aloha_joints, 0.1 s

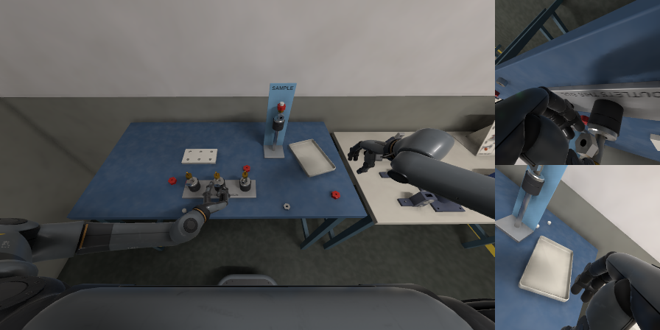R joints -19 94 -2 124 55 -41 47, 501 -400 223, 0 1 -100, 100 0 0, 43, tips 16 17 123, 26 77 124, 6 76 124, -13 40 67. L joints 31 64 -91 109 -60 -41 -3, 479 129 93, 100 1 1, -1 72 69, 36, tips 17 -21 124, 26 -73 125, 6 -73 125, -13 -40 66. Torso joints 798. Base. Head 0 52. Camera 125 0 696, 62 0 -79, 0 -100 0
[0.534, 1.111, -1.582, 1.905, -1.053, -0.714, -0.056, 0.38, 0.017, -0.021, 0.124, 0.026, -0.073, 0.125, 0.006, -0.073, 0.125, -0.013, -0.040, 0.066, -0.332, 1.639, -0.032, 2.170, 0.960, -0.720, 0.818, 0.44, 0.016, 0.017, 0.123, 0.026, 0.077, 0.124, 0.006, 0.076, 0.124, -0.013, 0.040, 0.067, 0.798, 0.000, 0.000, 0.000, 0.000, 0.906]

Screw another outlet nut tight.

[0.395, 1.111, -1.388, 1.794, -1.522, -0.605, 0.558, 0.38, 0.017, -0.020, 0.124, 0.025, -0.073, 0.125, 0.006, -0.073, 0.125, -0.013, -0.041, 0.066, -0.323, 1.640, -0.042, 2.168, 0.960, -0.719, 0.818, 0.45, 0.017, 0.017, 0.124, 0.026, 0.077, 0.124, 0.006, 0.076, 0.124, -0.013, 0.040, 0.066, 0.799, 0.000, 0.000, 0.000, -0.001, 0.907]
